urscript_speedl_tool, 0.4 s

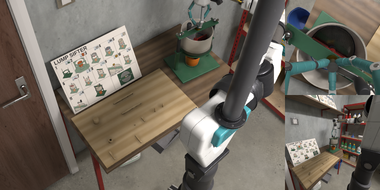R 281 1246 1340, 0 100 0, -83 0 -56, 11, tips 0 -12 198, 11 6 198, -10 5 198. Base. Camera 1543, 0 81 59, 100 0 0

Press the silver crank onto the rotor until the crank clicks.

speedl(in_tool([0.000, 0.000, -0.030, 0.00, 0.00, 0.00]), a=5)
rq_move(194)
set_thumb([0.000, 0.000, 0.000])
set_index([0.000, 0.000, 0.000])
set_middle([0.000, 0.000, 0.000])
set_base([0.000, 0.000, 0.000])
